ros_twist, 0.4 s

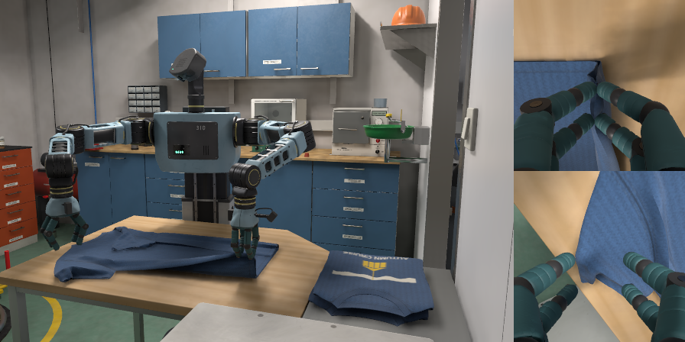R 581 -250 97, -1 0 -100, -77 63 0, 45, tips 19 -31 131, 19 31 131, -19 31 131, -19 -31 131. L 547 268 74, 0 0 -100, 98 -19 0, 0, tips 19 5 130, 19 -10 130, -19 -13 130, -19 3 130. Base. Camera 1683 451 493, -98 -13 -16, -13 99 0

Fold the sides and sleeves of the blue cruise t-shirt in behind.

right_twist: {linear: {x: 0.049, y: -0.009, z: -0.030}, angular: {x: 0.02, y: -0.01, z: -0.18}}
right_gripper: {position: 0.046}
right_thumb: {thumb_x: 0.000, thumb_y: 0.000, thumb_z: 0.000}
right_index: {index_x: 0.000, index_y: 0.000, index_z: 0.000}
right_middle: {middle_x: 0.000, middle_y: 0.000, middle_z: 0.000}
right_ring: {ring_x: 0.000, ring_y: 0.000, ring_z: 0.000}
left_twist: {linear: {x: 0.000, y: 0.000, z: 0.000}, angular: {x: 0.00, y: 0.00, z: 0.00}}
left_gripper: {position: 0.000}
left_thumb: {thumb_x: 0.000, thumb_y: 0.000, thumb_z: 0.000}
left_index: {index_x: 0.000, index_y: 0.000, index_z: 0.000}
left_middle: {middle_x: 0.000, middle_y: 0.000, middle_z: 0.000}
left_ring: {ring_x: 0.000, ring_y: 0.000, ring_z: 0.000}
cmd_vel: {linear: {x: 0.000, y: 0.000}, angular: {z: 0.000}}
